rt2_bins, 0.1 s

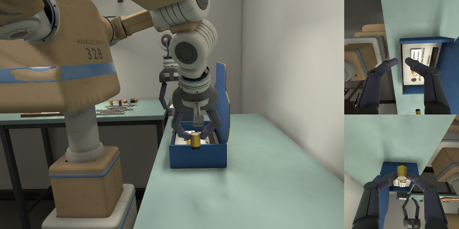R 373 -197 133, 0 50 -87, -100 0 0, 17, tips 0 -16 146, 0 18 146. L 304 103 131, 0 -1 -100, 100 0 0, 15, tips 0 16 146, 0 -15 147. Base. Camera 364 -741 320, -8 97 -24, 100 7 -5

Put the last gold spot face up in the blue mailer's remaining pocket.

0 128 128 128 128 128 128 250 128 128 128 128 128 128 128 128 128 128 128 128 223 128 128 128 128 128 128 123 134 128
